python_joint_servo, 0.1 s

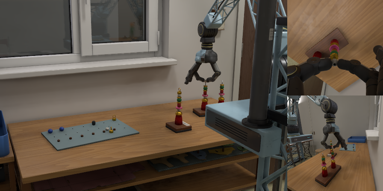R joints 22 38 13 93 -10 49 -47, 758 -154 185, 0 1 -100, 74 67 0, 9, tips 0 -18 158, 30 95 177, 0 14 160, -30 94 176. Torso joints 484. Base. Camera -875 940 629, 88 -39 -26, -41 -91 0
arm.servo_j([0.377, 0.669, 0.224, 1.631, -0.176, 0.863, -0.824])
arm.gripper.move(0.009)
arm.move_thumb(0.000, -0.018, 0.158)
arm.move_index(0.030, 0.095, 0.177)
arm.move_middle(0.000, 0.014, 0.160)
arm.move_ring(-0.030, 0.094, 0.176)
torso.move(0.484)
base.move(0.000, 0.000, 0.000)

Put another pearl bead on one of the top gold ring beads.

arm.servo_j([0.377, 0.674, 0.223, 1.632, -0.177, 0.857, -0.824])
arm.gripper.move(0.000)
arm.move_thumb(0.000, -0.015, 0.156)
arm.move_middle(0.000, 0.006, 0.157)
arm.move_ring(-0.030, 0.095, 0.176)
